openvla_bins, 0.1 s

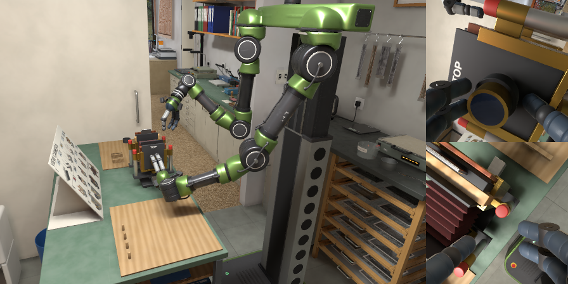R -220 -74 1464, -28 92 27, 43 -14 89, 42, tips 0 -30 145, 12 29 146, -12 29 147. L -257 90 1345, -43 -65 63, 0 70 71, 51, tips 0 35 146, 12 -33 146, -12 -33 146. Base. Camera 1605, 4 -93 -38

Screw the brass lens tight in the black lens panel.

128 128 128 128 128 128 84 128 128 128 128 128 128 128 128 128 129 127 128 145 145 93 102 128 128 128 128 128 128 128 128 128 128 128 128
